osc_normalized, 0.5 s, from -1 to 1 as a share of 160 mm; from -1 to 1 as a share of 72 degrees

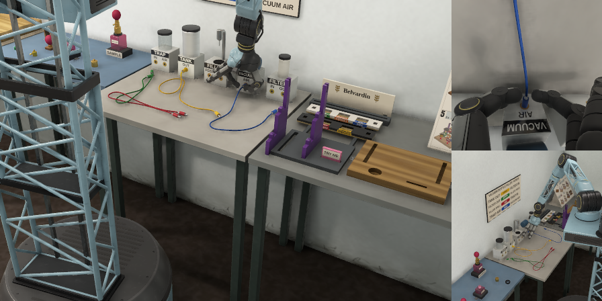R 559 -399 37, 21 11 -97, 12 98 14, 15, tips 0 -20 158, 30 122 159, 0 18 160, -30 125 157. Camera -1152 -865 830, 82 25 -52, 31 -95 3

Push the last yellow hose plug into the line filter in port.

[-0.019, 0.003, 0.140, -0.036, 0.007, -0.001, 0.73, 0.000, -0.017, 0.001, 0.000, 0.000, 0.000, 0.000, 0.017, 0.000, 0.000, 0.000, 0.000]
